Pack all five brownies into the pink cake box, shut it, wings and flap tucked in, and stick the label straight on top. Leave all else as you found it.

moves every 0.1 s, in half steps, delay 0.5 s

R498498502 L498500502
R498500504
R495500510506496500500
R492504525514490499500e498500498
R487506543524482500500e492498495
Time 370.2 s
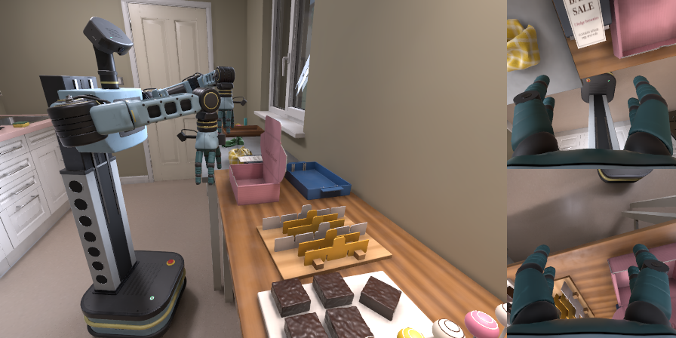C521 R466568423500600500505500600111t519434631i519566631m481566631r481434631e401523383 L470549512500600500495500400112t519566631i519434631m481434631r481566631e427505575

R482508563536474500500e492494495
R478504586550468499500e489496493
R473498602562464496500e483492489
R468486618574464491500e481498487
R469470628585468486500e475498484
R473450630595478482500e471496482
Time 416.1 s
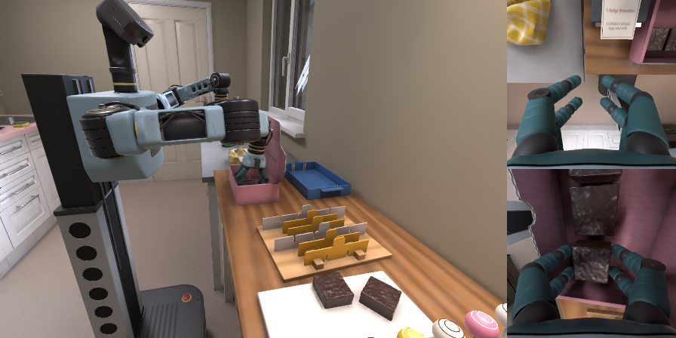C521 R497595450485599496596516521051t519467631i519534631m481534631r481467631e491523379 L464555522500600500521500402028t519522631i519478631m481478631r481522631e400521558

R500498498500500500500t500502500i500498500m500498500
Rt500501500i500499500m500499500r500501500
Rt500499500i500501500m500501500r500499500
Rt500496500i500503500m500503500r500496500
Rt500494500i500505500m500505500r500494500
Rt500494500i500505500m500505500
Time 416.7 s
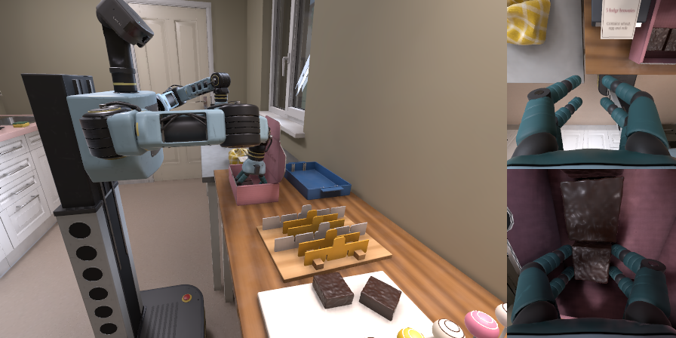C521 R497599450485599496596516521051t519467631i519534631m481534631r481467631e491524379 L464555522500600500521500402028t519522631i519478631m481478631r481522631e400521558

R498500496i500503500
Rt500497500
R498494496
R498468498
R500436498
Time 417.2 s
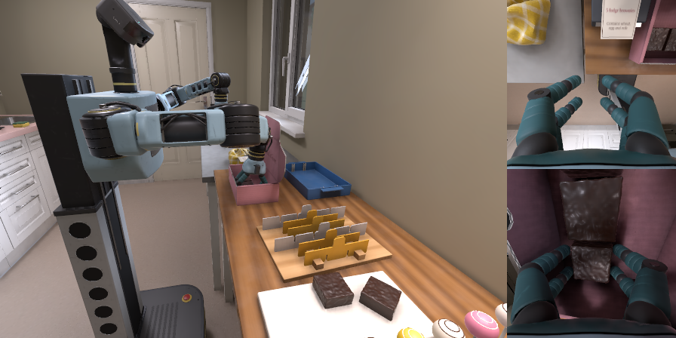C521 R498599450485599496596516521060t519462631i519539631m481538631r481462631e491524380 L464555522500600500521500402028t519522631i519478631m481478631r481522631e400521558

R502406500
R502392496
R505390480500494500500t500501500e492448476
R507400455502488498500
R512428417504476494500
R518458383505468492500
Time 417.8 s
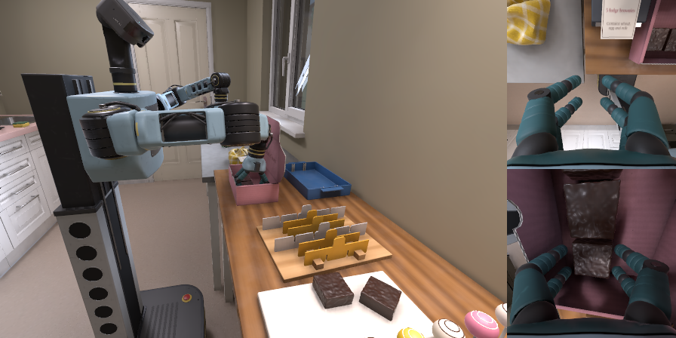C521 R498593450485599496596516521064t519459631i519540631m481540631r481461631e491521378 L464555522500600500521500402028t519522631i519478631m481478631r481522631e400521558

R520480356505460492500
R524492346505458490500e462500358
R526496344505456490500
R530498348503454490500
R532500354503452488500
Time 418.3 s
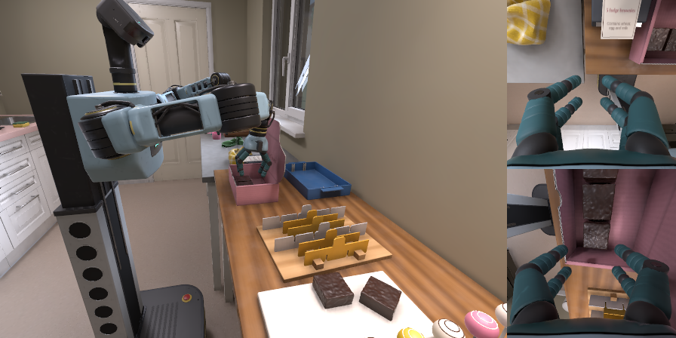C521 R500574443487599497595513529063t519460631i519540631m481540631r481461631e489513367 L464555522500600500521500402028t519522631i519478631m481478631r481522631e400521558

R535502363501452488500
R537502371501450486500
R540502379499450486500
R544504383499448486500e440514436
R547504387497448486500
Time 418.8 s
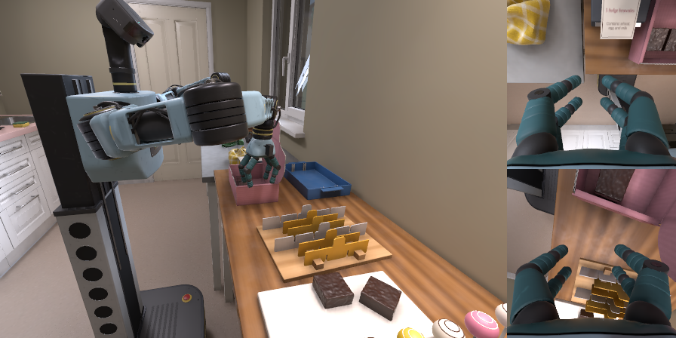C521 R506572413496600500583504556063t519460631i519540631m481540631r481461631e480514339 L464555522500600500521500402028t519522631i519478631m481478631r481522631e400521558

R551504388497448484500
R551504388497450484500
R551504388495450484500
R551504388495450484500
R551502388493450484500
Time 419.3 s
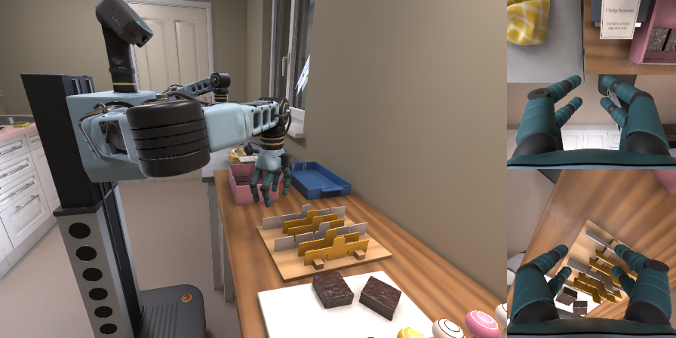C521 R514572389505600501559496581063t519460631i519540631m481540631r481461631e468518323 L464555522500600500521500402028t519522631i519478631m481478631r481522631e400521558

R551502388491450483500
R553502388491450483500
R551506390491450483500
R549516396491452483500
R542530407491458485500
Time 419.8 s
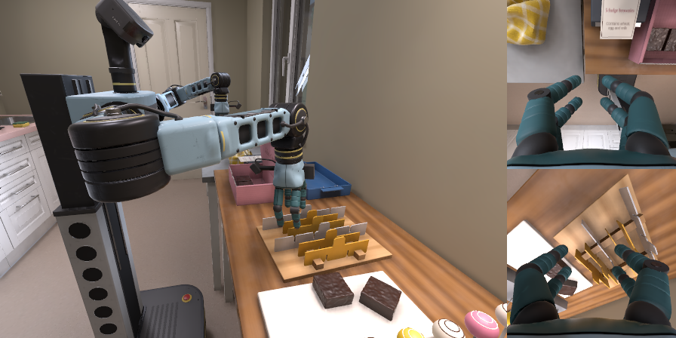C521 R525573367514599503527493596063t519460631i519540631m481540631r481461631e458522315 L464555522500600500521500402028t519522631i519478631m481478631r481522631e400521558

R528552434491470489500
R515568461
R505560484
R502540494
hold
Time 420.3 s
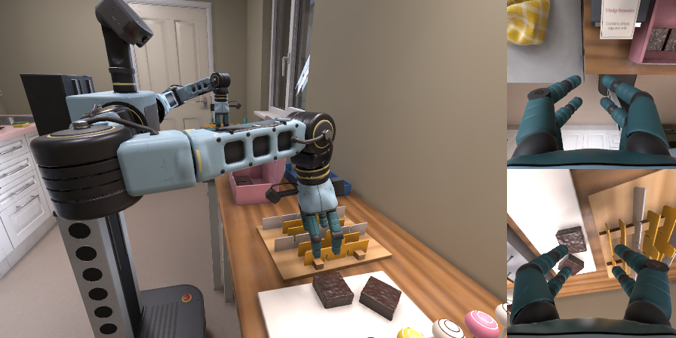C521 R536574346524597505492496600063t519460631i519540631m481540631r481461631e452525312 L464555521500600500521500402028t519522631i519478631m481478631r481522631e400521558

hold
R498502500
hold
hold
hold
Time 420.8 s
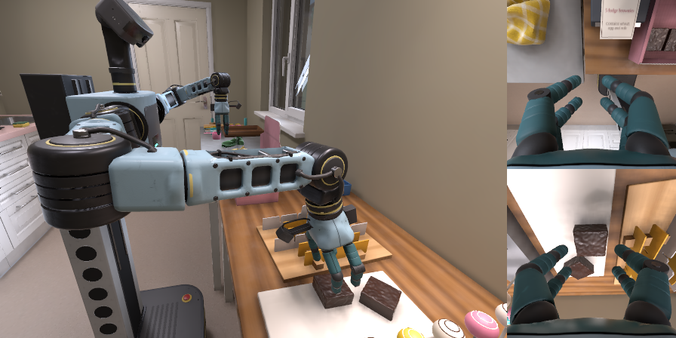C521 R540585339527596505482500598063t519460631i519540631m481540631r481461631e452527312 L464555521500600500521500402028t519522631i519478631m481478631r481522631e400521558

hold
hold
R498498502
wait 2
R498518502t500496500i500505500m500504500r500495500
R498540502500498500500
R498556500i500504500
R500560500500496500500
R500544500
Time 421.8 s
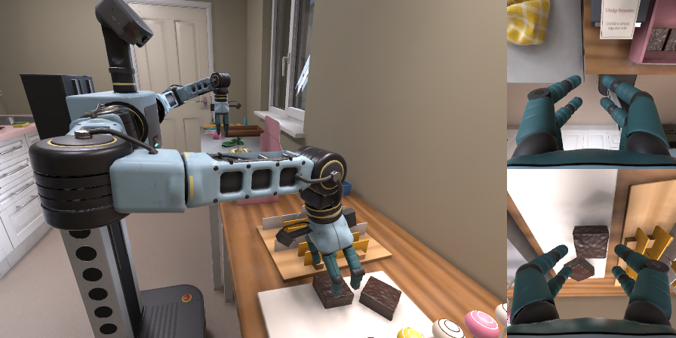C521 R540585339527596505482500598063t519460631i519540631m481540631r481461631e452527312 L464555521500600500521500402028t519522631i519478631m481478631r481522631e400521558

hold
hold
hold
hold
Rt500506500i500495500m500495500r500506500
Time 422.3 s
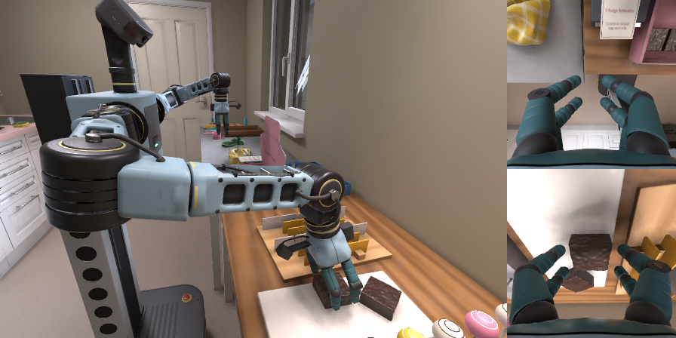C521 R540595340527596505480500598071t519456631i519544631m481544631r481456631e453528313 L464555521500600500521500402028t519522631i519478631m481478631r481522631e400521558

hold
Rt500506500i500495500m500495500
Rt500505500i500495500m500495500r500505500
Rt500505500i500495500m500495500r500505500
Rt500505500i500495500m500495500r500505500
Rt500501500i500499500m500499500r500501500
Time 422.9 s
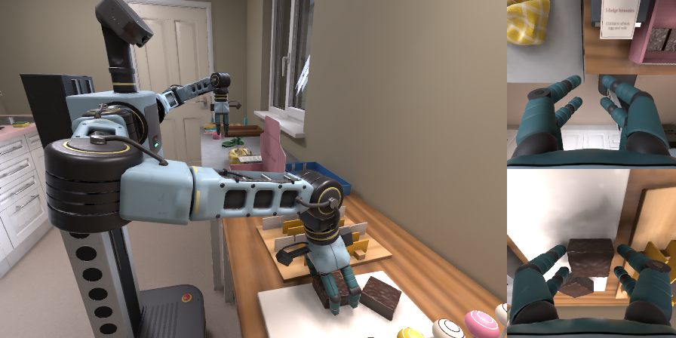C521 R540596340527596505480500598064t519460631i519541631m481541631r481459631e454528313 L464555521500600500521500402028t519522631i519478631m481478631r481522631e400521558

Rt500504500i500493500m500494500r500506500
Ri500492499m500493499r500507499
hold
R498494500
R498470500i500494500
R498440500i500495500r500505500
R498410500
R496394504
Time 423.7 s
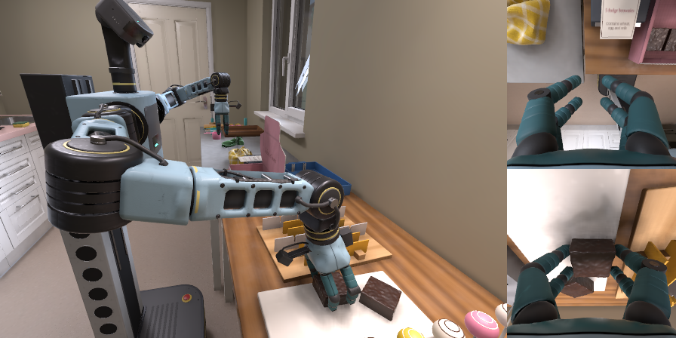C521 R540596340527596505480500598054t519465631i519536631m481535631r481465631e454528313 L464555521500600500521500402028t519522631i519478631m481478631r481522631e400521558

R492394525e502478502 Le502500498
R487406551
R480434588
R474464616
R469484634
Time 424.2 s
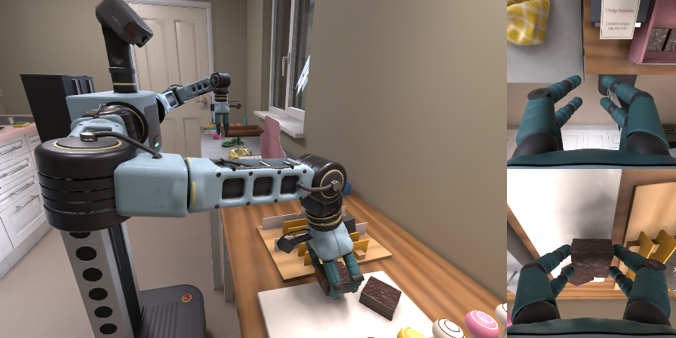C521 R540584340527596505480500598052t519466631i519535631m481534631r481466631e452527312 L464555521500600500521500402028t519522631i519478631m481478631r481522631e400521558

R467494642t500503499m500497500
R466498647
R466500647e559476542
R468500646502498500500t500502500m500496500
R466498645
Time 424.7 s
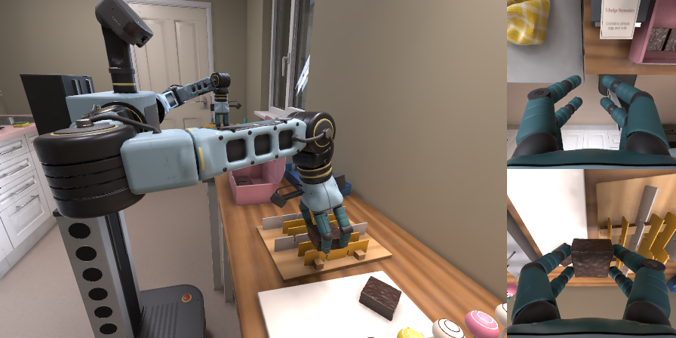C521 R536572356527596505481500598051t519467631i519534631m481534631r481466631e456523314 L464555521500600500521500402028t519522631i519478631m481478631r481522631e400521558

R464498645
R457498643
R441500634e559478570
R424500625e551478569
R422500623502498500500e549478577
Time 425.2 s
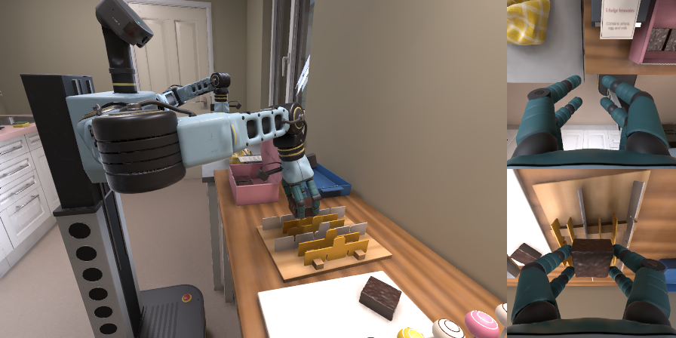C521 R530572386527596505480501598050t519467631i519534631m481533631r481467631e467519323 L464555522500600500521500402028t519522631i519478631m481478631r481522631e400521558

R428502627e552482593
R445504636e554484611
R457506641e550490625
R468508644e543494633
R472508644e533498638
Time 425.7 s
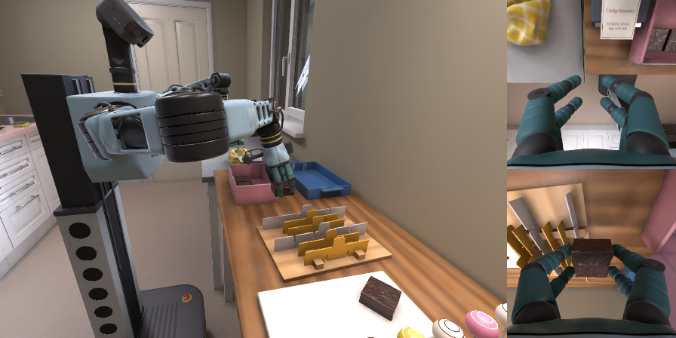C521 R518572412527596505480501598050t519467631i519534631m481533631r481467631e479515337 L464555522500600500521500402028t519522631i519478631m481478631r481522631e400521558

R472506644502498500500m500497500e522500643
R472506644
R472506646
R473506642
R477506628
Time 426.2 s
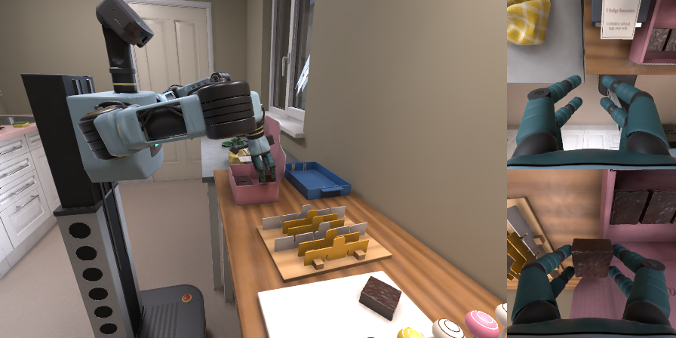C521 R510574441527596505480501598050t519467631i519534631m481533631r481467631e489512362 L464555522500600500521500402028t519522631i519478631m481478631r481522631e400521558

R479504606
R487502571
R493500539
R497498516
Re496496506
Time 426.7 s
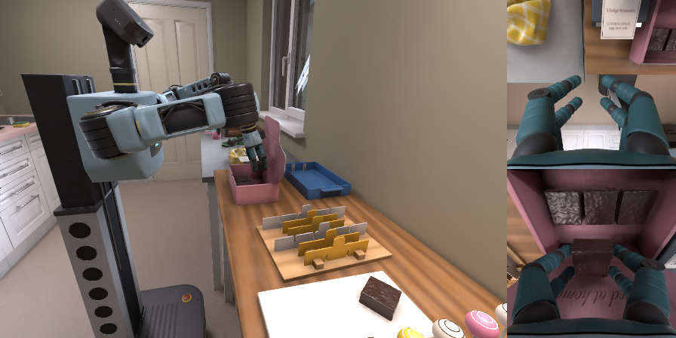C521 R504575469526596505479501598050t519467631i519534631m481533631r481467631e488514390 L464555522500600500521500402028t519522631i519478631m481478631r481522631e400521558

R500498500
hold
hold
hold
hold
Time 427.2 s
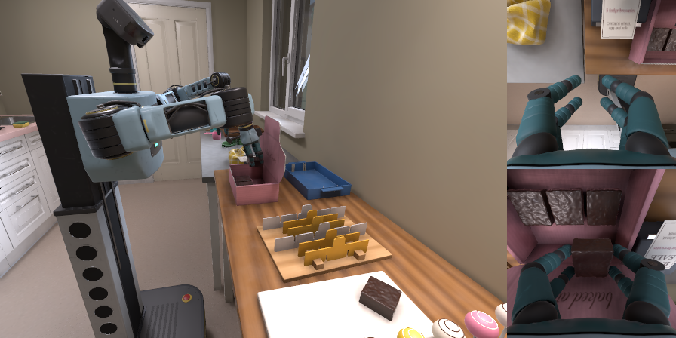C521 R502576479527596506479500598050t519467631i519534631m481533631r481467631e486516399 L464555522500600500521500402028t519522631i519478631m481478631r481522631e400521558

hold
R500498496
R500498494
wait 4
R512518501
R524540502
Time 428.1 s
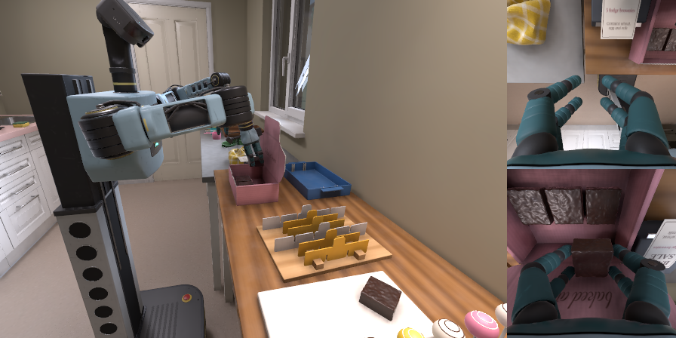C521 R503576479527596506479500598050t519467631i519534631m481533631r481467631e486515399 L464555522500600500521500402028t519522631i519478631m481478631r481522631e400521558

R524564502
R516578501
R506584500
R500582498e499538510
R498570496e499532510
R498556496e499526508
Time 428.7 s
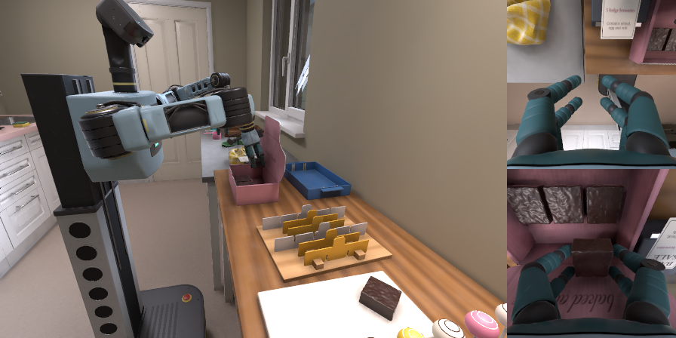C521 R505579479527596506479500598050t519467631i519534631m481533631r481467631e486518400 L464555522500600500521500402028t519522631i519478631m481478631r481522631e400521558

R498536496e498518506
R498518498r500504499
hold
hold
hold
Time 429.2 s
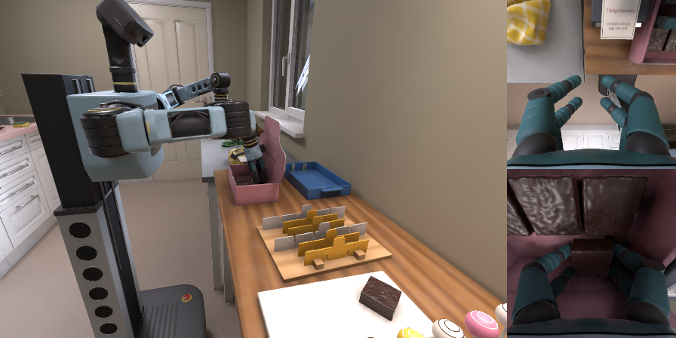C521 R507595479527596506479500598050t519467631i519534631m481533631r481467631e486526402 L464555522500600500521500402028t519522631i519478631m481478631r481522631e400520558

Rt500501500i500498500m500498500r500502500
Rt500499500i500501500m500501500r500500501
Rt500498500i500502500m500502500r500498500
Rt500496500i500504500m500504500r500496500
Rt500494500i500506500m500506500r500494500
Ri500505500
Ri500503500
Ri500501500
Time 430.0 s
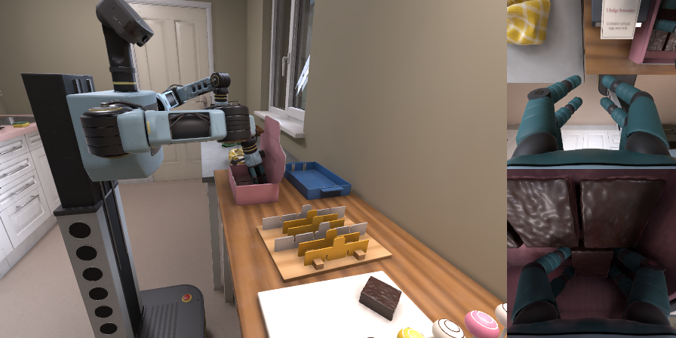C521 R507599480527596506479500598052t519466631i519535631m481534631r481466631e486527402 L464555522500600500521500402028t519522631i519478631m481478631r481522631e400520558

R498484498t500499500
R498454498
R498424498
R500400496
R499390488e501448484
R502390470e504442470
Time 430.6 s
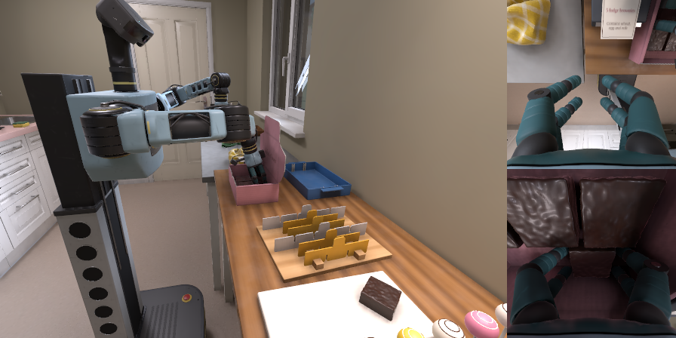C521 R507599480527596506479500598063t519461631i519540631m481540631r481460631e486527402 L464555522500600500521500402028t519522631i519478631m481478631r481522631e400520558

R504410440500498500500
R510442403500494500500
R514470373498492500500
R514488355498492502500
R514494347498492502500e504494353
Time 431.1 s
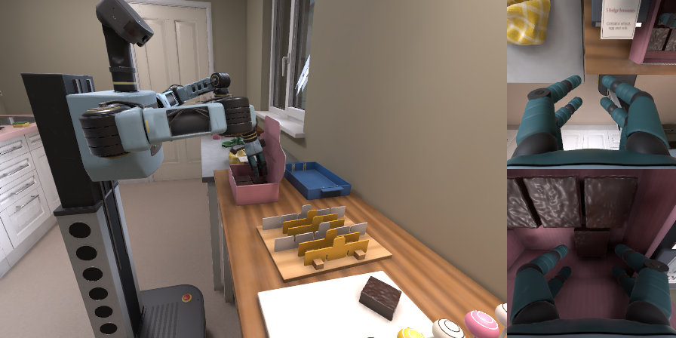C521 R507582479527596506479500598063t519460631i519540631m481540631r481460631e486518399 L464555522500600500521500402028t519522631i519478631m481478631r481522631e400520558

R514498347498492502500e490492350
R514498347498492502500
R512498347498492502500
R514500347498492502500
R520500346498492502500
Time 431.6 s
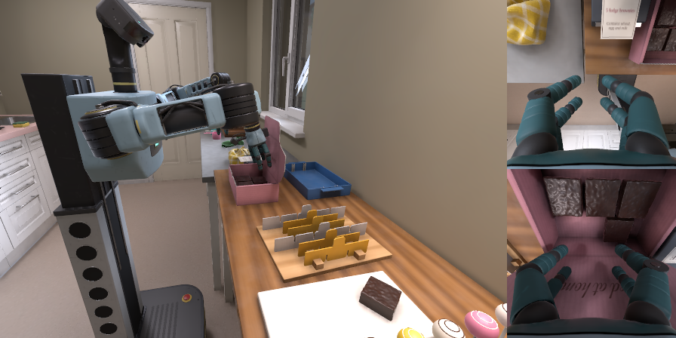C521 R509573458527596508474500597063t519460631i519540631m481540631r481460631e490513375 L464555522500600500521500402028t519522631i519478631m481478631r481522631e400520558

R536500353498490500500
R559500368498488500500e448518409
R586502384498486500500e460516437
R605502399498484500500e476514464
R610502402498482500500e484514477
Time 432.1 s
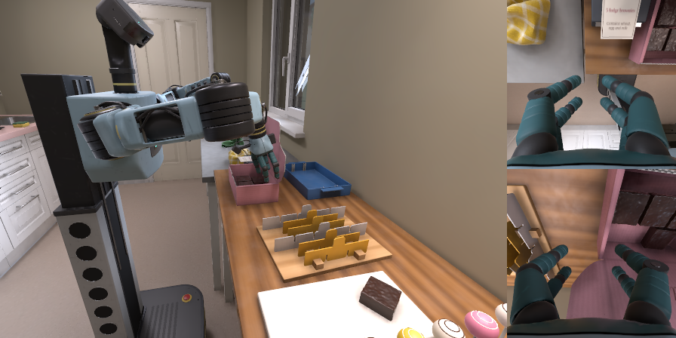C521 R513572429526596509469499595063t519460631i519540631m481540631r481460631e484514345 L464555522500600500521500402028t519522631i519478631m481478631r481522631e400521558

R601502391498480500500e485512479
R586502378500478500500e476514470
R571502365500478498500e472516466
R561502360500478498500e472514468
R556504356500478498500e472512472
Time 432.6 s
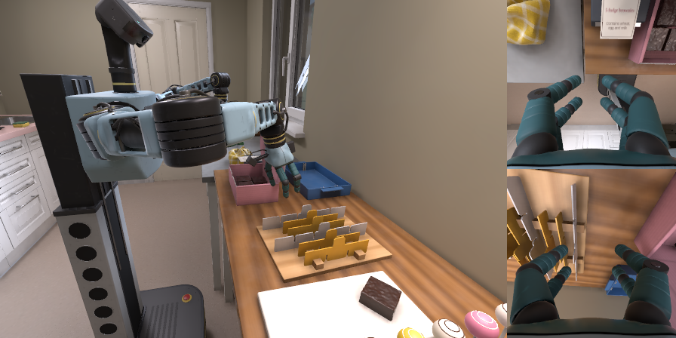C521 R528572405524596511460499592063t519460631i519540631m481540631r481460631e476518332 L464555522500600500521500402028t519522631i519478631m481478631r481522631e400521558

R554504356498478498500
R553504358498478498500
R553502358498478498500
R553502358500478498500
R551508360500478498500
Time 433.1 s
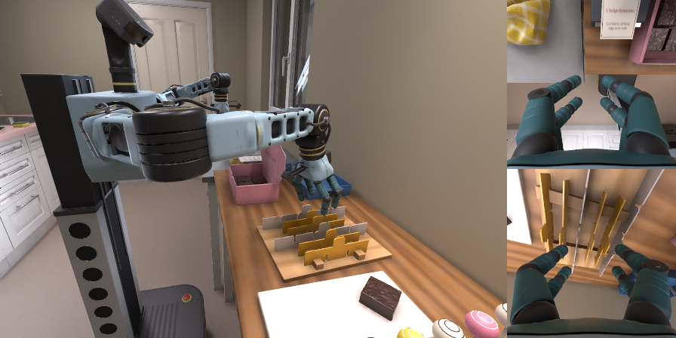C521 R544572380522596515446499584063t519460631i519540631m481540631r481460631e470520325 L464555521500600500521500402028t519522631i519478631m481478631r481522631e400521558

R547524367500480498500
R539544393500484498500
R524564432
R512564467e517522517
R503548488e507514508
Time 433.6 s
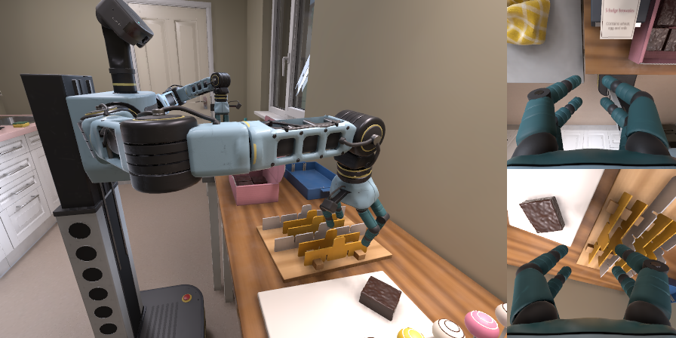C521 R556573352520596519434499575063t519460631i519540631m481540631r481460631e471523325 L464555521500600500521500402028t519522631i519478631m481478631r481522631e400521558

R500526496498500498500e504506504
R498512500e502504502
Re502502502
hold
hold
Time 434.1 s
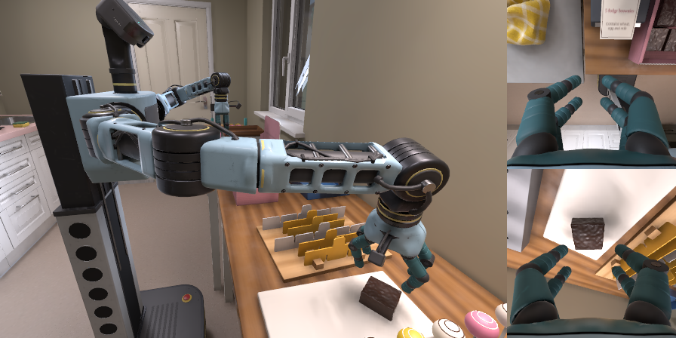C521 R562583336518596521427499569063t519460631i519540631m481540631r481460631e476527331 L464555521500600500521500402028t519522631i519478631m481478631r481522631e400521558

hold
R496498500
R496510500t500496500i500504500m500504500r500496500
R498530498
R498548496
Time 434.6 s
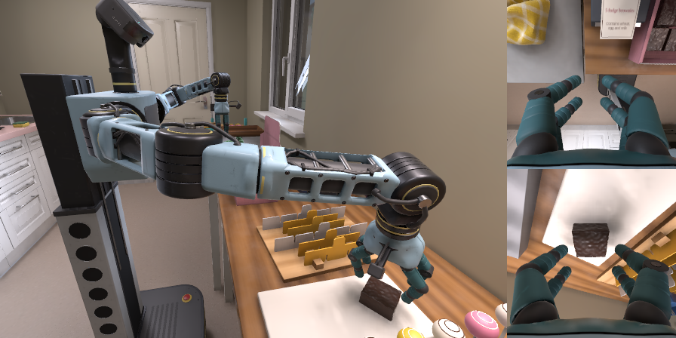C521 R563585335519596520427500569063t519460631i519540631m481540631r481460631e476527331 L464555521500600500521500402028t519522631i519478631m481478631r481522631e400521558

R498560496
R498552498
R498534498
hold
hold
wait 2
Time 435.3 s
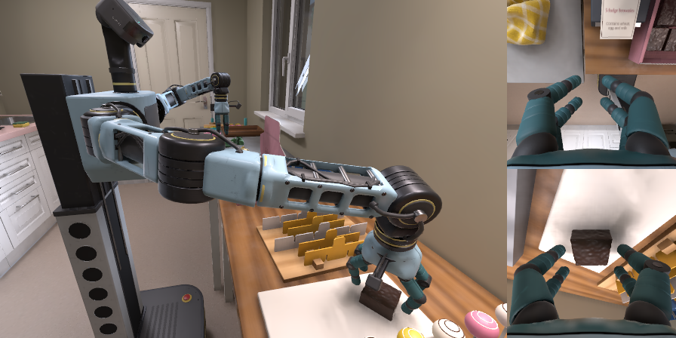C521 R563593335519596520427499569071t519456631i519544631m481543631r481457631e477531332 L464555521500600500521500402028t519522631i519478631m481478631r481522631e400521558

hold
hold
R496498504
hold
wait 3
Rt500506500i500495500m500496500r500505500
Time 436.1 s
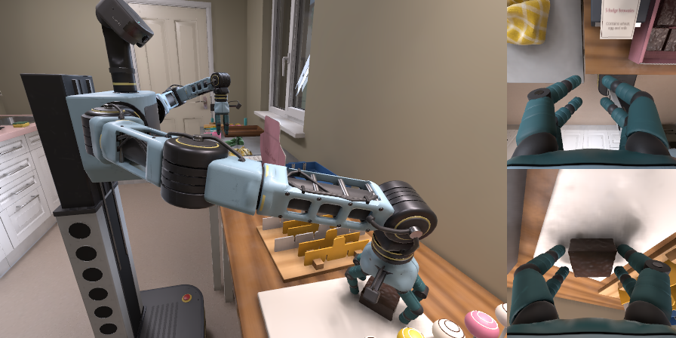C521 R563596335519596520427500569071t519456631i519544631m481544631r481457631e477532332 L464555521500600500521500402028t519522631i519478631m481478631r481522631e400521558

hold
Ri500495500m500496500
Rt500505500i500495500m500495500r500505500
Rt500505500i500495500r500505500
Rt500505500i500495500m500495500r500505500
Rt500499500i500500499m500495500r500505500
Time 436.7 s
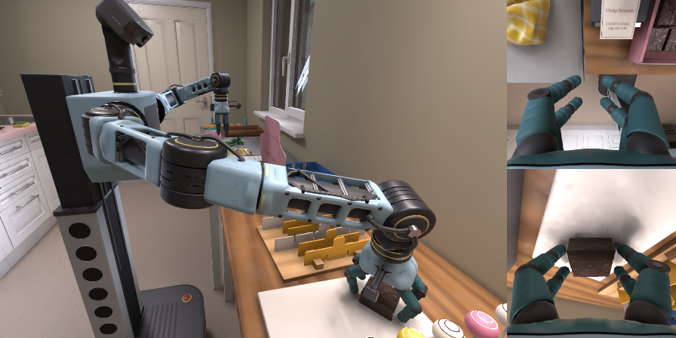C521 R563596335519596520427500569064t519460631i519541631m481541631r481459631e477532332 L464555521500600500521500402028t519522631i519478631m481478631r481522631e400521558

Rt500502500i500496500m500496500r500503500
Rt500505499i500492499m500493499r500507499
Rm500494499r500506499
hold
Rt500504500
R496482500i500494500
R496452500
R498420500
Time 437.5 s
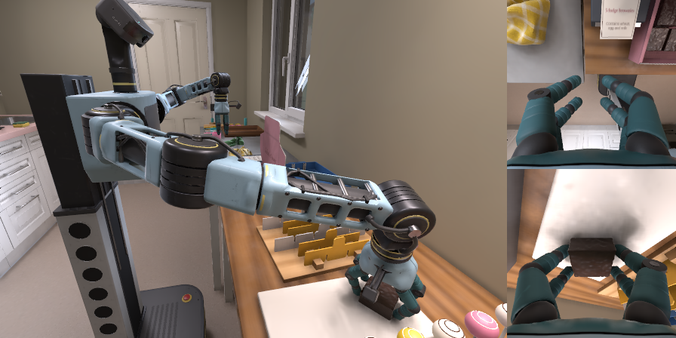C521 R563596335519596520427500569053t519466630i519536631m481536631r481465631e477532332 L464555521500600500521500402028t519522631i519478631m481478631r481522631e400521558

R498394500e498458496 Le500500500
R491390517500502500500e491456491
R481398541500506500500e479458479
R467424574500512502500e470466472
R453454605498518502500
R444478628500522502500
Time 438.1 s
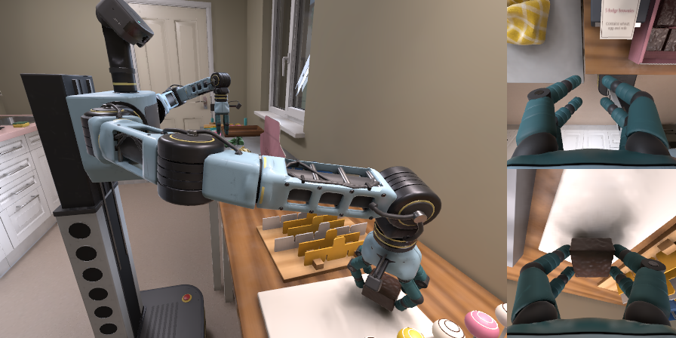C521 R563586335519596520427500569051t519467631i519535631m481535631r481466631e476528331 L464555521500600500521500402028t519522631i519478631m481478631r481522631e400521558

R439492640500524502500
R438498645500524500500
R438498647500524500500
R438500647502526500500e515488515
R438500647502526502500
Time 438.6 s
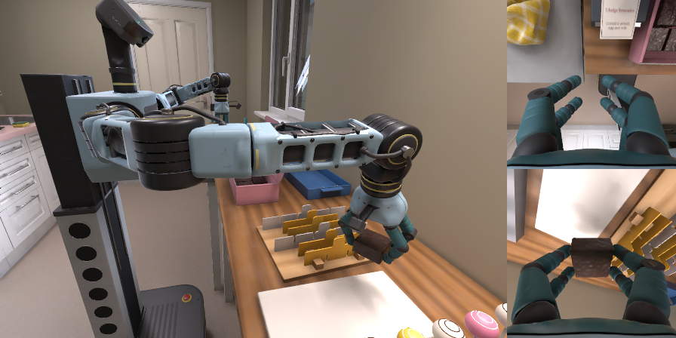C521 R557572350520596517434500575051t519467631i519534631m481534631r481467631e470522325 L464555521500600500521500402028t519522631i519478631m481478631r481522631e400521558

R431500643502524502500
R421500636502524502500
R406500621502522500500
R387498604502520500500e511484515
R380500596502518500500
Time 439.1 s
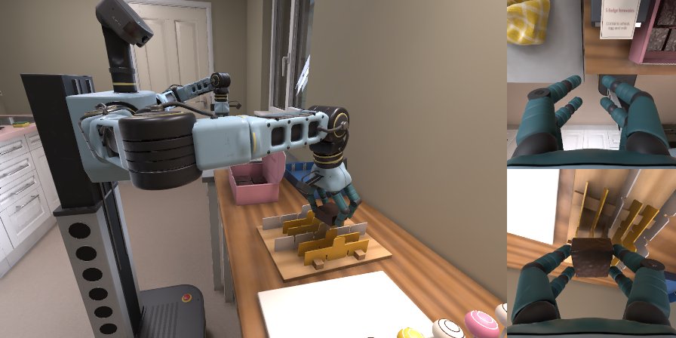C521 R545572378523596513448501585050t519467631i519534631m481534631r481467631e470520325 L464555521500600500521500402028t519522631i519478631m481478631r481522631e400520558

R384502600502516500500
R405506615502514502500
R433508631502512502500
R454510643502512502500e566482622
R466510651502512500500e561482636
